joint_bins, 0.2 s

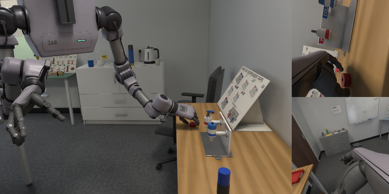R joints -8 5 143 163 82 -97, 455 -211 290, 68 29 -67, 38 -93 -2, 96, tips 15 -12 123, 26 105 124, 5 106 125, -16 106 122, -40 102 103. L joints -23 20 87 -51 -52 53, 305 535 25, -15 65 -74, -91 -39 -16, 29, tips 15 -16 124, 23 -76 126, 5 -43 75, -11 -40 66, -27 -37 60. Torso joints 557. Base. Camera 1054 -288 525, -78 55 -30, 58 81 -5

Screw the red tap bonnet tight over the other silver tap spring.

128 128 128 128 128 128 255 128 128 128 128 128 128 128 128 128 128 128 128 128 128 128 129 129 123 127 131 132 62 128 124 128 128 131 128 128 128 128 128 128 128 128 128 128 128 128 128 128
